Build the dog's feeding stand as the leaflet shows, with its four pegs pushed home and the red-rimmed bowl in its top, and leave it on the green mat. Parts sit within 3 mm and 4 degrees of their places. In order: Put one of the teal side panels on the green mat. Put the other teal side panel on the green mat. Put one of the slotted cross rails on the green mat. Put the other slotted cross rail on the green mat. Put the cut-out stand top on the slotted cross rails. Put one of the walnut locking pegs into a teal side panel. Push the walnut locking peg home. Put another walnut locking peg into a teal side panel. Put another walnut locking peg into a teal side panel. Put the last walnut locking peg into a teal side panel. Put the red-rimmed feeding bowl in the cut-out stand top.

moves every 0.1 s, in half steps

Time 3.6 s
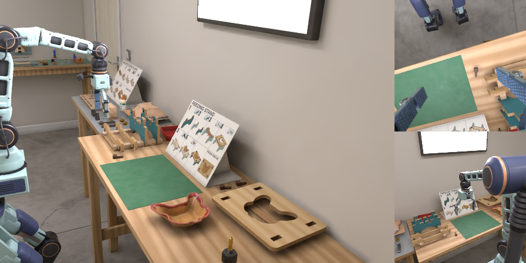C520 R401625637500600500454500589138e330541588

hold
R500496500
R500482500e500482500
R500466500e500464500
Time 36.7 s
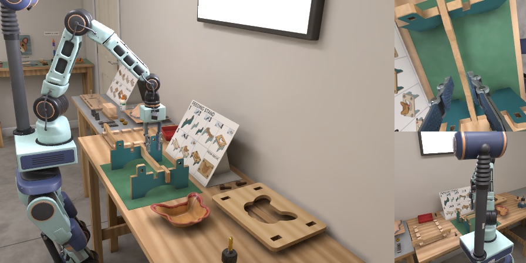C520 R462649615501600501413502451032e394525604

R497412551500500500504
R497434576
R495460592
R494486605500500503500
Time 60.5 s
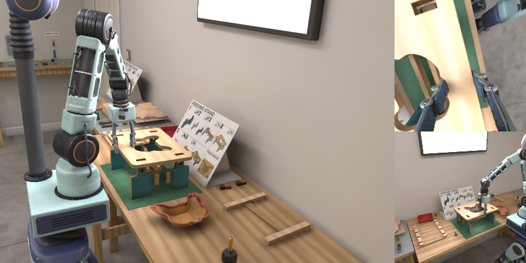C520 R434647597505600502413505452053e430522528

R500496500
R500496500504500495500
hold
hold
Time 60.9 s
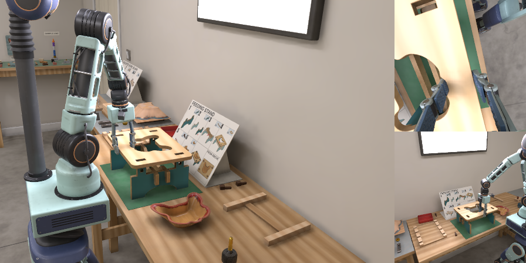C520 R434647597506600503413506452053e429522528

R502494499503500493500
R502498499
R500502500
R500508500
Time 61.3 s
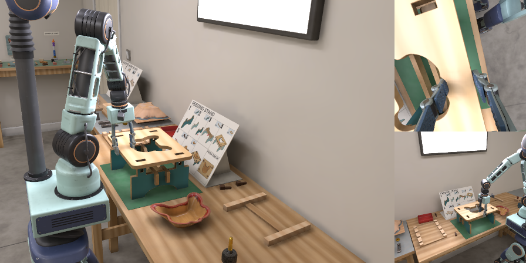C520 R434648598507600503413507452053e429522528

R502512499
R499520498
R500526500
R500528500
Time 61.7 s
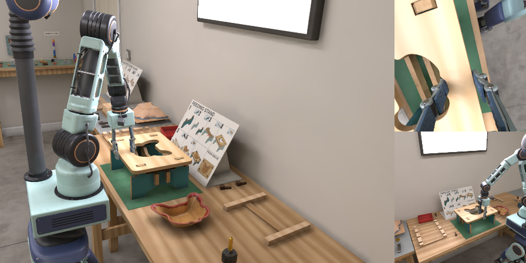C520 R434654597507600503413507452053e432523531

R500526500
R499522498
R502516499
R502508499
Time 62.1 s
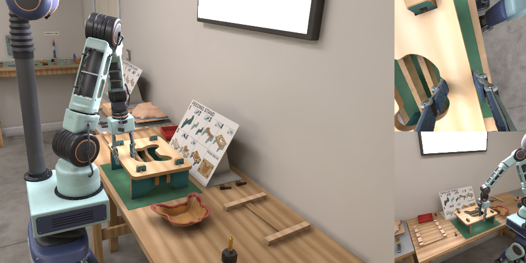C520 R434659598507600503413508452053e434525536

hold
hold
R499504498500500500516
hold
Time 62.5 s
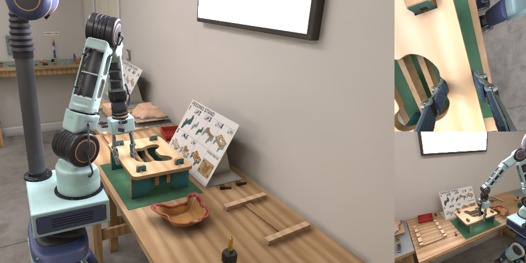C520 R434659598507600503413508452053e435525536

hold
R500500500
hold
hold
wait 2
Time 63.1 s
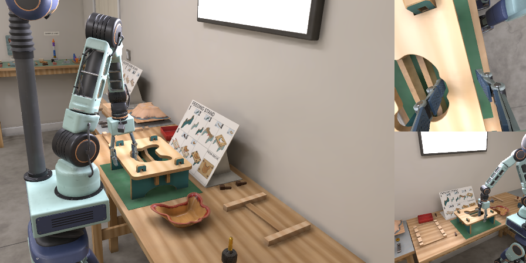C520 R434660597507600503413508452069e435525536

R500466503500498500500
R497430507500496500500
R491410521498486501500
R480414541497474502471
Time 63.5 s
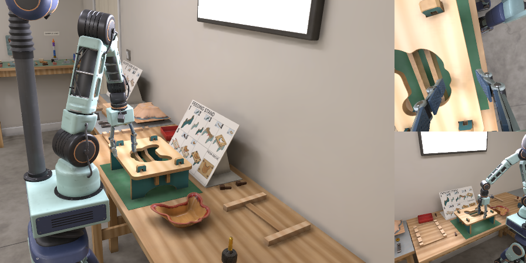C520 R433647599507600503415508447069e430522529

R473434569496458501500
R466458586496446501500
R459482598494438502500
R457498602495436503500
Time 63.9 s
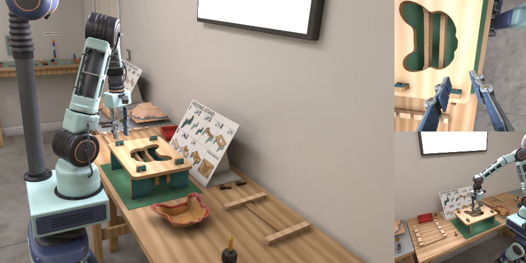C520 R427637614506600502435505424042e435526538

R456508600497436502500
R458510599500436503500
R456512600500436503500
R459520598500440503500
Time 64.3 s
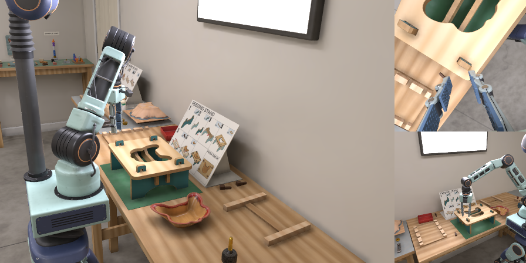C520 R417639638502600500484501401040e441539559

R462538591500444503500
R466558580500448503500
R474578560501462502500
R485588538503476500500
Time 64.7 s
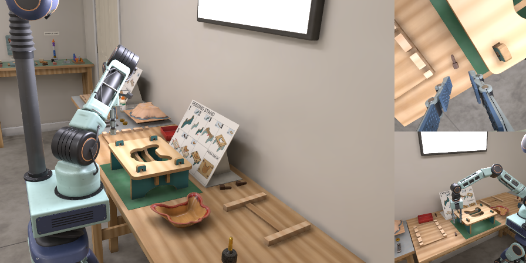C520 R409651655500600499521499402040e440556577

R493582517503488500500
R497566507
R501536502503500500500
R500510500
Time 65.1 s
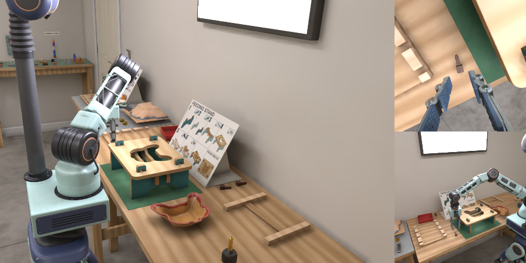C520 R408665657500600500526499404040e440563581

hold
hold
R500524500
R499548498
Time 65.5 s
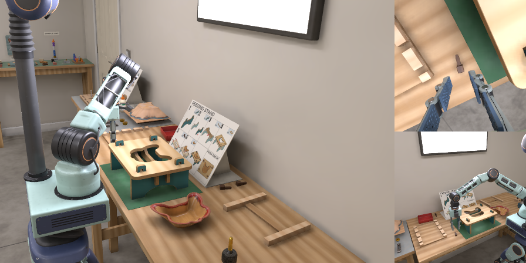C520 R408666657500600500526500404040e440564582

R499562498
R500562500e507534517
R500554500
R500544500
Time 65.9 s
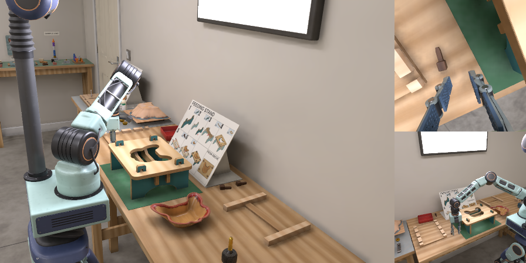C520 R408678657500600500526500404040e441571585

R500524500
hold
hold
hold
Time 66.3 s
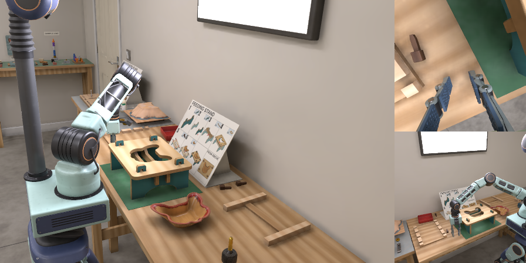C520 R408682657500600500526500404040e441572586

hold
R500470500
R500440500
R505418507
